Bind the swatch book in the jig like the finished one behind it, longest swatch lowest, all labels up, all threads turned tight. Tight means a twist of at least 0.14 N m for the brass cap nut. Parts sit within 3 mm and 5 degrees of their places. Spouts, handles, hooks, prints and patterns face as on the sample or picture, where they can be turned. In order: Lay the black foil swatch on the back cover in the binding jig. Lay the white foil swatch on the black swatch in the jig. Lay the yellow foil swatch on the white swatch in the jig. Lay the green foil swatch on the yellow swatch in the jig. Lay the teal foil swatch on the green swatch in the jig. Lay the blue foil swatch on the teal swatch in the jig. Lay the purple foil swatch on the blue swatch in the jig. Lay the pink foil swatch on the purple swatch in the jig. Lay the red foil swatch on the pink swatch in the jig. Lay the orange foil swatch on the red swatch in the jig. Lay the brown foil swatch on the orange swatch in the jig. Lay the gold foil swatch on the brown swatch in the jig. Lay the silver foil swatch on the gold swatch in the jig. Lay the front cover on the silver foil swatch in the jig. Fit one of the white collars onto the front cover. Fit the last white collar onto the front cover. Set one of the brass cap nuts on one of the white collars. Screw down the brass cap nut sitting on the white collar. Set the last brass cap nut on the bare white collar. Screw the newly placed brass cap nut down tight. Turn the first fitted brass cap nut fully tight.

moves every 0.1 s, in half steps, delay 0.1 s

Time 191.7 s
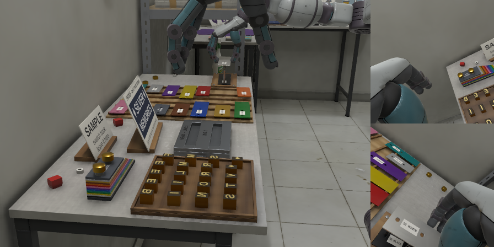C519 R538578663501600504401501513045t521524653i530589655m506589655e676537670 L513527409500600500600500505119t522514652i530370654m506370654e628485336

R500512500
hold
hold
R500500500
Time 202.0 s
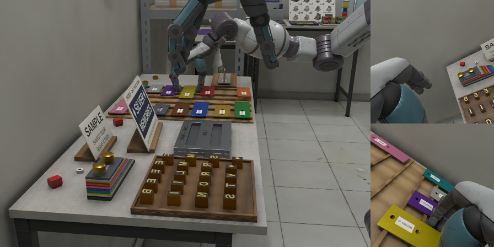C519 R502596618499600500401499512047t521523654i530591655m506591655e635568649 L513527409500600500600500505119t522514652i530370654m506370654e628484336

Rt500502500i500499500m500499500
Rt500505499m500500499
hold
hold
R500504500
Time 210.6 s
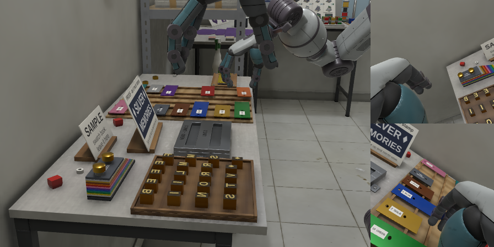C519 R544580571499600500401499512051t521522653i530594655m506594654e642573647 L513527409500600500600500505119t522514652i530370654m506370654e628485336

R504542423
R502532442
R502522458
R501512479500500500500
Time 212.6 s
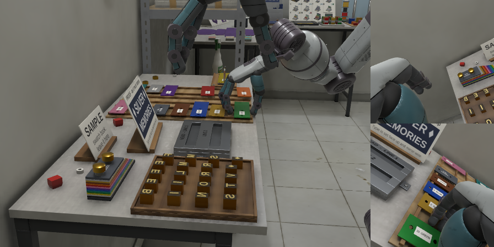C519 R543596556498600500401498512051t521522653i530593655m506593655e639585633 L513527409500600500600500505119t522514652i530370654m506370654e628485336

Rt500502500i500498500m500498500
Rt500505500i500494500m500495500
Rt500509500i500491500m500491500
Rt500511500i500488500m500489500
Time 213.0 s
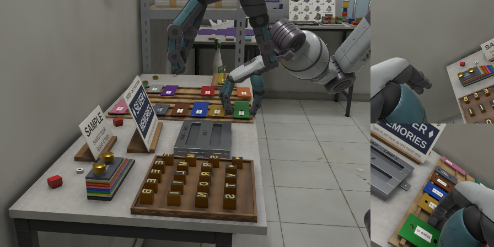C519 R542596556498600500401498512046t521524653i530592655m506591655e639585634 L513527409500600500600500505119t522514652i530370654m506370654e628484336

Rt500501499i500498499m500500499
Rt500504499i500499499m500500499
hold
R500502500
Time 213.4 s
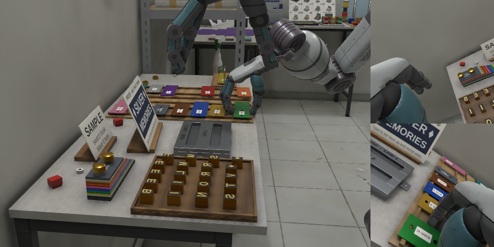C519 R543596556498600500401498512045t521524653i530590655m505590655e639585634 L513527409500600500600500505119t522514652i530370654m506370654e628485336

R498500500
R498498500
R500496500
R500484500
R500468502
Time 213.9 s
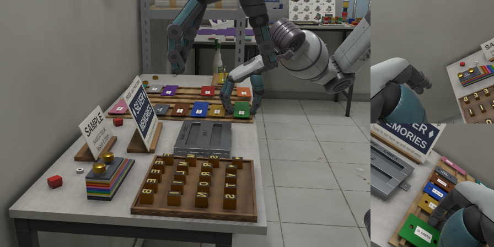C519 R543595556499600500401499512045t521525653i530590655m505590655e639585633 L513527409500600500600500505119t522514652i530370654m506370654e628485336

R501446504
R500426508
R498414527
R496412550
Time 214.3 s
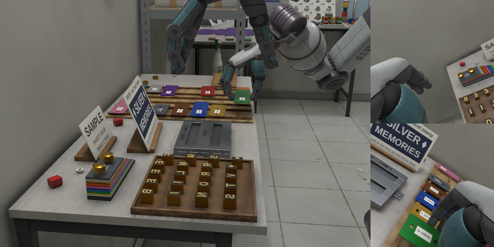C519 R542582557498600500401498512045t521525653i530590655m505590655e633583633 L513527409500600500600500505119t522514652i530370654m506370654e628485336

R494428578e496450552
R495448596501500498500e526446566
R493470607
R492484611
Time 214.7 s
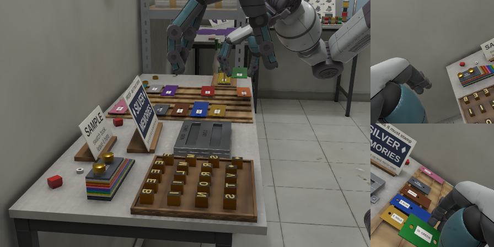C519 R541568574499600500401499512045t521525653i530590655m505590655e632574643 L513527409500600500600500505119t522514652i530370654m506370654e628484336

R493496613
R492500611
R492502611
R493502613
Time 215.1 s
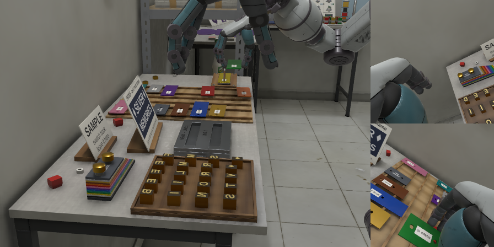C519 R539568598500600500401500512045t521525653i530590655m505590655e647564655 L513527409500600500600500505119t522514652i530370654m506370654e628484336

R493500613
R493502613
R492502611
R492502611
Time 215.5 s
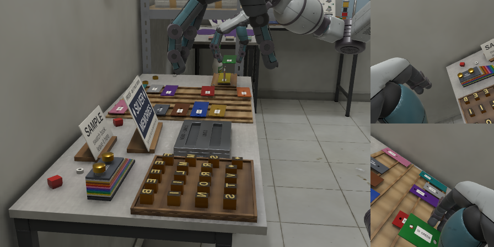C519 R538568622500600500401500512045t521525653i530590655m505590655e661554663 L513527409500600500600500505119t522514652i530370654m506370654e628484336

R492500611
R492502611
R492502603
R495502588
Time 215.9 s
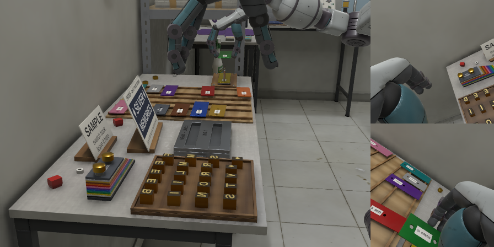C519 R536568646500600500401500512045t521525653i530590655m505590655e668548666 L513527409500600500600500505119t522514652i530370654m506370654e628484336

R496500567
R497500548
R497500523
hold
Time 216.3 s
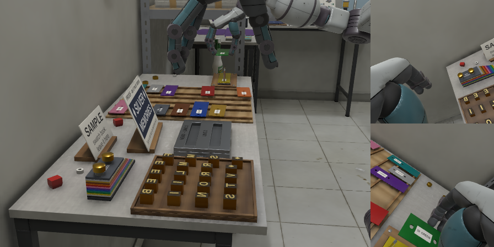C519 R536568659500600500401500512045t521525653i530590655m505590655e670545667 L513527409500600500600500505119t522514652i530370654m506370654e628484336

R500500500
hold
R501502498500500502500
R506516490503498503500
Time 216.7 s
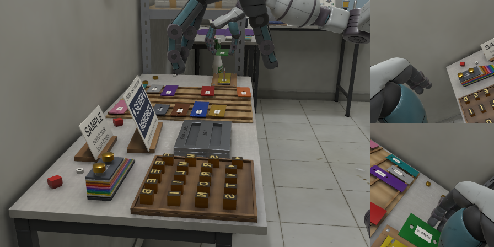C519 R535568659499600500401499512045t521525653i530590655m505590655e670545667 L513527409500600500600500505119t522514652i530370654m506370654e628484336

R511534485505496503500
R513542485504498501500e517528486
R509540487
R506534492
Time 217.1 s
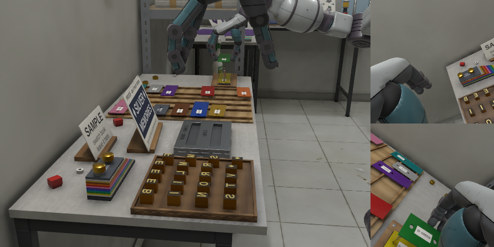C519 R538575656498600503401498510045t521525653i530590655m505590655e674549665 L513527409500600500600500505119t522514652i530370654m506370654e628484336

R501526498
R500518500
R500512500
hold
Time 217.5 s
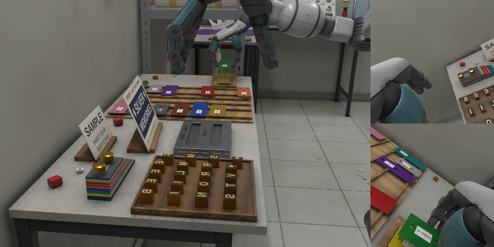C519 R538580656498600503401498510045t521525653i530590655m505590655e675552664 L513527409500600500600500505119t522514652i530370654m506370654e628485336

hold
hold
R500500498
R501502498
R502504500
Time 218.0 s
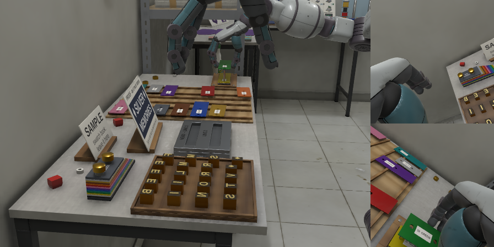C519 R538581655498600503401498510045t521525653i530590655m505590655e675552663 L513527409500600500600500505119t522514652i530370654m506370654e628485336

R500506500
R500508500
R500514500
R500524500
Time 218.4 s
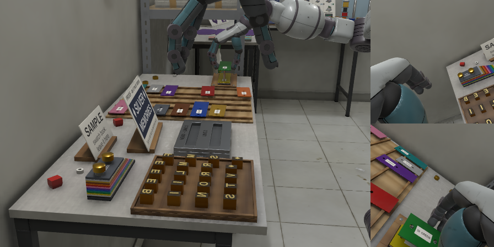C519 R538582655498600503401498510045t521525653i530590655m505590655e676553663 L513527409500600500600500505119t522514652i530370654m506370654e628485336

R500532500
R500534500
R500532500
R500532500
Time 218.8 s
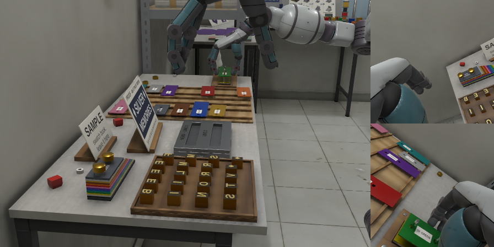C519 R538589655498600503401498510045t521525653i530590655m505590655e677555662 L513527409500600500600500505119t522514652i530370654m506370654e628485336

R500528500t501503500
R500516500t500501500i500499500m500499500
Rt500499500i500501500m500501500
hold
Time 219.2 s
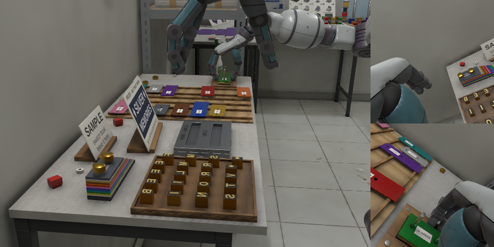C519 R538593655498600503401498510046t521524654i530590655m505590655e677557660 L513527409500600500600500505119t522514652i530370654m506370654e628485336

Rt500499500i500501500m500502500
Rt500499500i500501500
Rt500497500i500503500m500503500
Rt500496500i500505500m500504500
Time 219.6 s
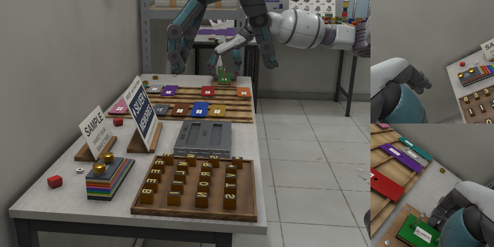C519 R538593655498600503401498510049t521523654i530592655m505592655e677557660 L513527409500600500600500505119t522514652i530370654m506370654e628485336

Rt500497500
Rt500499500i500502500
hold
hold
R500484500
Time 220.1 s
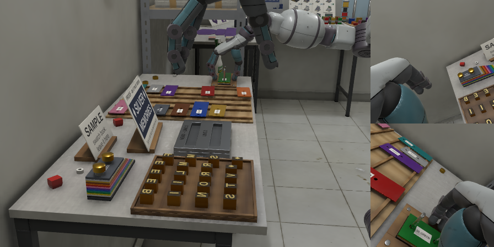C519 R538593655498600503401498510056t521520654i530596655m505596655e677557660 L513527409500600500600500505119t522514652i530370654m506370654e628485336

R500462500
R498436500
R495422497t500501500i500499500m501499500
R471422484
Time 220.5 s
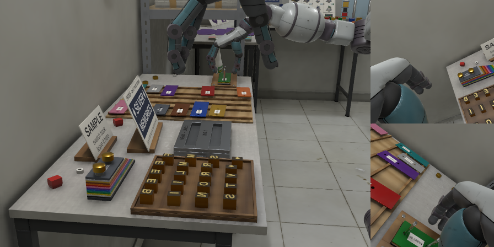C519 R538584656498600503401497510056t521520653i530596655m505596655e676554662 L513527409500600500600500505119t522514652i530370654m506370654e628485336

R444436473
R424462467e407504500
R417484465501500498500e398536478
R414498461e393546464
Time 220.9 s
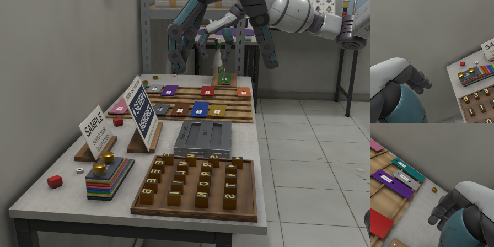C519 R526572650498600503401498510054t521521653i530595655m506595655e663550665 L513527409500600500600500505119t522514652i530370654m506370654e628485336

R410500458502500500500
R407504455
R405504455502502501500
R405508457
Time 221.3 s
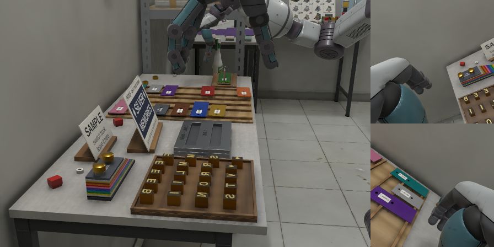C519 R507573641500600504401500511054t521521653i530595655m506595655e640558657 L513527409500600500600500505119t522514652i530370654m506370654e628485336

R407512457502500500500
R409518456504500499500
R410524458
R410534458502502501500
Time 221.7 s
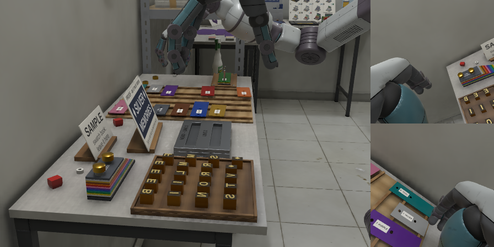C519 R487576632501600505401501511054t521521653i530595655m506595655e618561647 L513527409500600500600500505119t522514652i530370654m506370654e628485336

R414544459
R421546464
R428544468502500501500
R442536475
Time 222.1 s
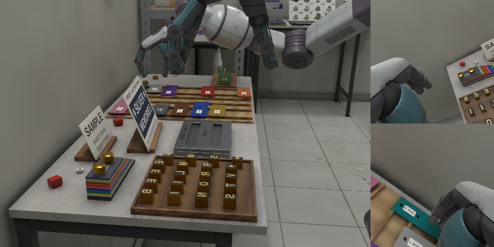C519 R469584624502600506401501512054t521521653i530595655m506595655e603562636 L513527409500600500600500505119t522514652i530370654m506370654e628485336

R460530481
R477518491
hold
hold
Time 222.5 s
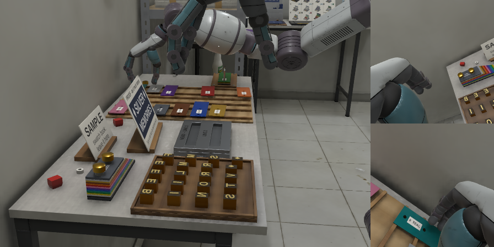C519 R461589620502600507401501512054t521521653i530595655m506595655e595562629 L513527409500600500600500505119t522514652i530370654m506370654e628484336

hold
hold
hold
R504506499
R506510501
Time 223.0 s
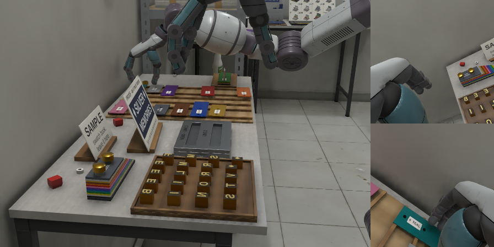C519 R461589620501600507401500512054t521521653i530595655m506595655e595563629 L513527409500600500600500505119t522514652i530370654m506370654e628484336

R506510501
R506508499
R504510499
R502510500
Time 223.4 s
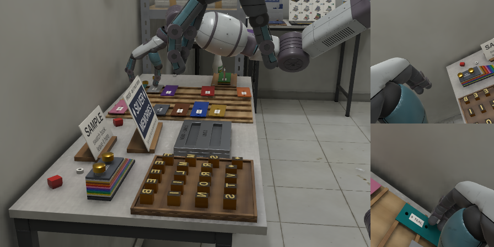C519 R463591620501600507401500512054t521521653i530595655m506595655e597564630 L513527409500600500600500505119t522514652i530370654m506370654e628484336

R500508500
R500508500
R500508500
R500506500
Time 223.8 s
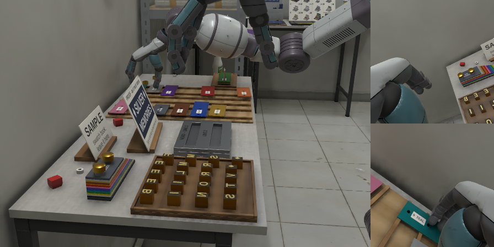C519 R463593620501600507401500512054t521521653i530595655m506595655e597564629 L513527409500600500600500505119t522514652i530370654m506370654e628484336

R500504500
R500504500
R500506500
R500500500
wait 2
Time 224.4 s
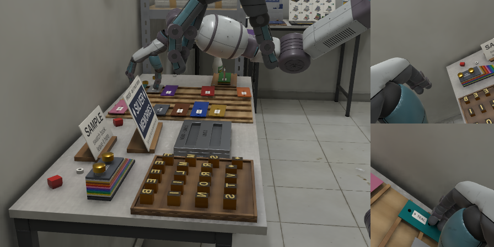C519 R463593620501600507401501512054t521521653i530595655m506595655e597565629 L513527409500600500600500505119t522514652i530370654m506370654e628484336

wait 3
R500502500
R502506500
R510506498
R516506498t501500500m500501500
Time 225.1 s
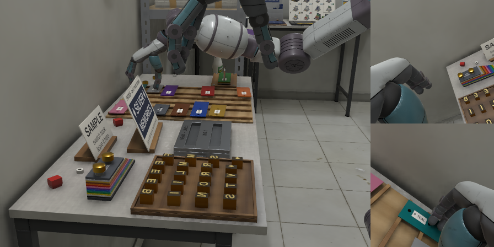C519 R463593620501600507401500512054t521521653i530595655m506595655e598565629 L513527409500600500600500505119t522514652i530370654m506370654e628484336

R520506499t501498500
R522506499
R522506497t501496500
R520506497t501496500
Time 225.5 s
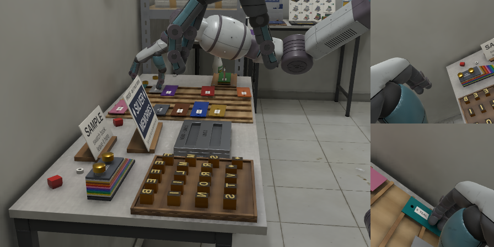C519 R467593620501600507401500512052t521523653i530595655m506596655e601566631 L513527409500600500600500505119t522514652i530370654m506370654e628484336

R514506499
R508504500i500500499
R504498501
R499490502t500500501i500498500m500498500
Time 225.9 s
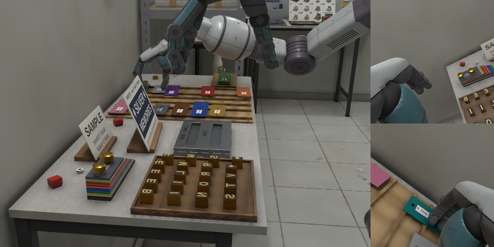C519 R470593619501600507401500512055t521520653i530595655m506596655e603567632 L513527409500600500600500505119t522514652i530370654m506370654e628484336

R480484509496500501500t500502500i500499500m500499499
R461486516490500502500t500504499i500498500m500498499
R455490519491500504500t500502500i500499500m500499500
R459494518493500504500t500501500
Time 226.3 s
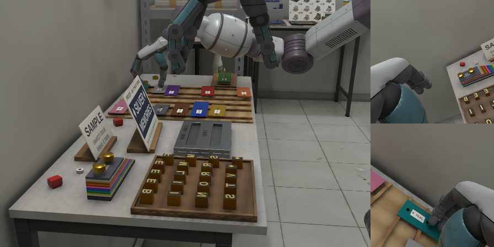C519 R466591621501600504401500512052t522521653i530594654m506594654e600565631 L513527409500600500600500505119t522514652i530370654m506370654e628484336

R476494510t500503500i500498500
Rt500501500i500500501
R500498500
Ri500501500
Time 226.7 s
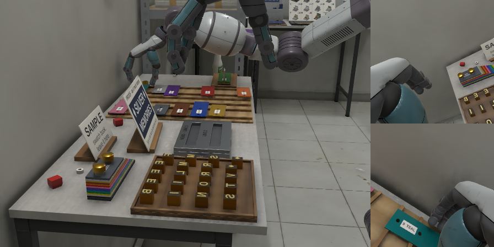C519 R460590623499600500401499512049t522524653i530593655m506593655e596563629 L513527409500600500600500505119t522514652i530370654m506370654e628484336

R502500500i500500499
R511500493504498499500
R519500487508496498500
R521498485508496498500
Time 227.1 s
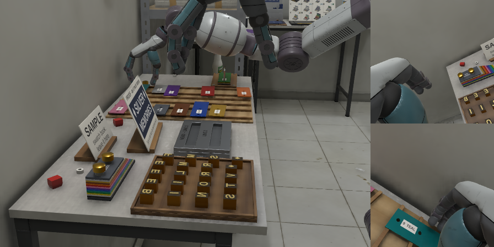C519 R461590623499600501401499511050t522523653i530593654m506593655e597564630 L513527409500600500600500505119t522514652i530370654m506370654e628484336

R519500485507496496500
R510500491
R503500497
hold
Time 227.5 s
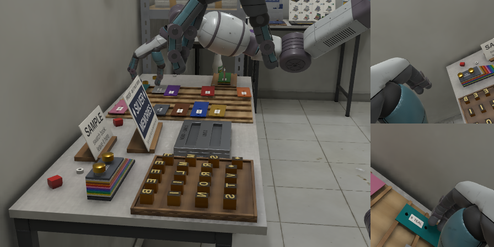C519 R465590620501600507400500509050t522523653i530593654m506593655e599564631 L513527409500600500600500505119t522514652i530370654m506370654e628484336

hold
hold
R500504500
R500510500
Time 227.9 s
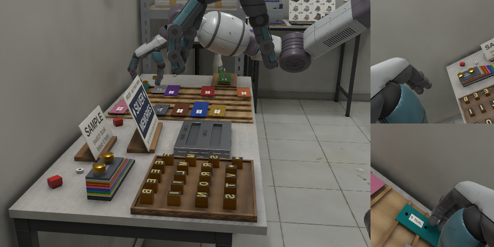C519 R465590620501600506400501509050t522523653i530593654m506593655e599564631 L513527409500600500600500505119t522514652i530370654m506370654e628484336

R500512500
R498510500
R500506500
R500506500
